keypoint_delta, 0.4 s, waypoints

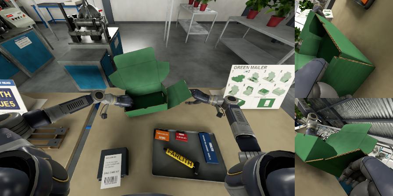R 253 518 415, -64 72 28, -66 -70 28, 36, tips 15 21 124, 21 72 125, 4 72 125, -12 73 122, -28 75 110. L -130 578 405, 13 92 36, -99 14 -1, 3, tips 15 -34 123, 17 -52 124, 4 -52 124, -12 -52 120, -29 -51 110. Base. Head 0 50. Camera 1377, 0 77 64, 100 0 0

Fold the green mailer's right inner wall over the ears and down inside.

R486497503510515488478481494t500489500i500510500m500516500r500511500l500511500 L527503502454496498446506498t500474489i502519490m501503499r500500500l501501499 B500500500 E500500
